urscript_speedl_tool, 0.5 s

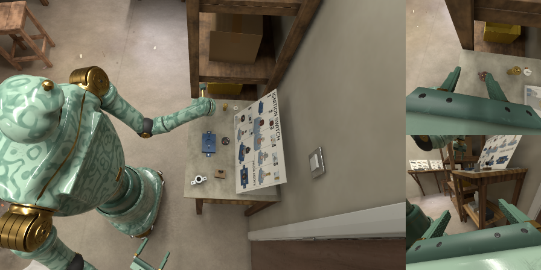R -190 1192 -24, 47 7 88, 87 -18 -46, 110. L 10 1032 633, -7 83 56, 99 14 -9, 57. Base. Camera 1939, 1 91 41, 100 -2 0

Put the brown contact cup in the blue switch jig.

speedl(in_tool([0.000, 0.000, 0.000, 0.00, 0.00, 0.00]), a=5) # right
rq_move(0) # right
speedl(in_tool([-0.038, 0.071, 0.080, 0.04, -0.74, -0.62]), a=5) # left
rq_move(123) # left
set_base([0.000, 0.000, 0.000])
